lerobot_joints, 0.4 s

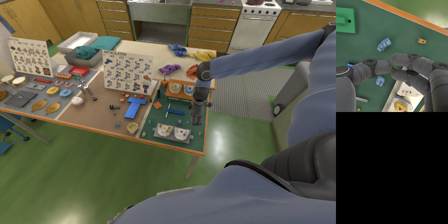R joints 93 62 -119 126 -67 -14 -12, 540 -360 68, 1 1 -100, -96 29 -1, 0, tips 0 -12 159, 15 8 160, -15 10 160. Torso joints 809. Base. Head -20 52. Camera 126 -34 798, 58 -21 -79, -34 -94 0
{"j1.pos": 93.3, "j2.pos": 61.5, "j3.pos": -119.0, "j4.pos": 126.1, "j5.pos": -67.3, "j6.pos": -14.2, "j7.pos": -11.7, "grip.pos": 0, "thumb_x.pos": 0.0, "thumb_y.pos": -12.3, "thumb_z.pos": 158.7, "index_x.pos": 15.2, "index_y.pos": 8.3, "index_z.pos": 159.8, "middle_x.pos": -15.2, "middle_y.pos": 9.7, "middle_z.pos": 160.4, "t1.pos": 809.2, "forward.pos": 0.0, "left.pos": 0.0, "turn_left.pos": 0.0, "pan.pos": -20.0, "tilt.pos": 51.9}

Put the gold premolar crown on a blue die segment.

{"j1.pos": 93.9, "j2.pos": 55.3, "j3.pos": -120.7, "j4.pos": 135.1, "j5.pos": -67.8, "j6.pos": -17.7, "j7.pos": 7.3, "grip.pos": 0, "thumb_x.pos": 0.0, "thumb_y.pos": -10.6, "thumb_z.pos": 157.9, "index_x.pos": 15.2, "index_y.pos": 8.2, "index_z.pos": 159.9, "middle_x.pos": -15.2, "middle_y.pos": 7.5, "middle_z.pos": 159.5, "t1.pos": 791.9, "forward.pos": 0.0, "left.pos": -0.1, "turn_left.pos": 0.0, "pan.pos": -20.0, "tilt.pos": 51.9}
